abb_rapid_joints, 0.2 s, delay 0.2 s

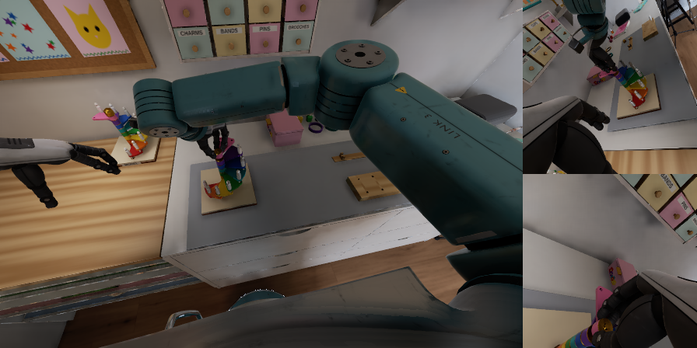R joints 102 -4 -97 83 63 -103 120, 502 32 193, 4 -1 -100, 81 -58 4, 15, tips 14 30 124, 24 58 125, 6 61 125. L joints 73 81 -57 118 104 -66 -21, 416 304 231, 0 0 -100, -58 82 0, 96, tips 15 12 123, 21 -106 124, 4 -106 125. Torso joints 338. Base. Head -12 52. Camera 131 -16 537, 60 -13 -79, -21 -98 0
T_ROB_R: MoveAbsJ [101.6,-4.0,-97.2,83.0,62.8,-103.5,120.2], vmax, fine, tool0;
T_ROB_R: g_MoveTo 15.2;
T_ROB_R: Set_thumb [14.4,29.6,124.3];
T_ROB_R: Set_index [24.0,58.4,125.4];
T_ROB_R: Set_middle [6.4,61.2,125.2];
T_ROB_L: MoveAbsJ [72.5,80.8,-56.7,117.6,103.8,-65.6,-20.6], vmax, fine, tool0;
T_ROB_L: g_MoveTo 96.0;
T_ROB_L: Set_thumb [15.2,12.0,123.1];
T_ROB_L: Set_index [21.2,-105.7,124.2];
T_ROB_L: Set_middle [4.1,-106.2,125.3];
Set_torso [338.4];
Set_base [0.0,0.0,0.0];
Set_head [-12.0,51.9];

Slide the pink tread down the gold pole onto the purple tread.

T_ROB_R: MoveAbsJ [100.0,-3.2,-97.2,83.5,62.0,-102.3,122.0], vmax, fine, tool0;
T_ROB_R: g_MoveTo 0.3;
T_ROB_R: Set_thumb [14.2,38.6,122.1];
T_ROB_R: Set_index [23.9,56.0,124.7];
T_ROB_R: Set_middle [6.1,54.0,122.3];
Set_base [0.1,0.1,0.0];
Set_head [-11.9,51.9];
